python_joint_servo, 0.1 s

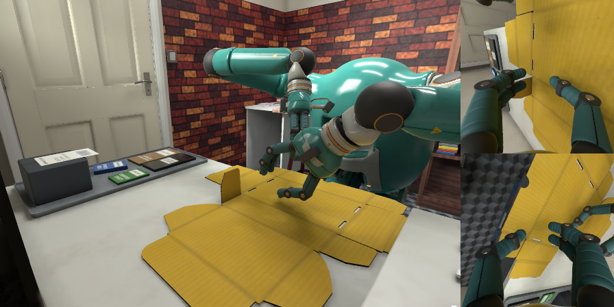R joints 132 55 -76 127 83 -77 68, 448 7 69, 35 24 -91, 72 54 42, 35, tips 0 -27 146, 12 26 146, -12 26 146. L joints 101 64 -56 94 116 -60 -43, 576 43 48, 3 -74 -67, -2 67 -74, 37, tips 0 29 146, 12 -26 146, -12 -26 146. Torso joints 297. Base. Camera 967 332 252, -65 -70 -30, -73 68 -2
right.servo_j([2.306, 0.965, -1.326, 2.220, 1.443, -1.352, 1.182])
right.gripper.move(0.035)
right.move_thumb(0.000, -0.027, 0.146)
right.move_index(0.012, 0.026, 0.146)
right.move_middle(-0.012, 0.026, 0.146)
left.servo_j([1.757, 1.124, -0.978, 1.635, 2.031, -1.044, -0.752])
left.gripper.move(0.037)
left.move_thumb(0.000, 0.029, 0.146)
left.move_index(0.012, -0.026, 0.146)
left.move_middle(-0.012, -0.026, 0.146)
torso.move(0.297)
base.move(0.000, 0.000, 0.000)

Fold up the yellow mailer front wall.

right.servo_j([2.361, 0.803, -1.371, 2.275, 1.317, -1.504, 1.674])
right.gripper.move(0.036)
right.move_index(0.012, 0.025, 0.147)
right.move_middle(-0.012, 0.025, 0.147)
left.servo_j([1.761, 1.112, -0.981, 1.637, 2.019, -1.036, -0.738])
left.gripper.move(0.036)
left.move_thumb(0.000, 0.028, 0.145)
left.move_index(0.012, -0.025, 0.147)
left.move_middle(-0.012, -0.025, 0.147)
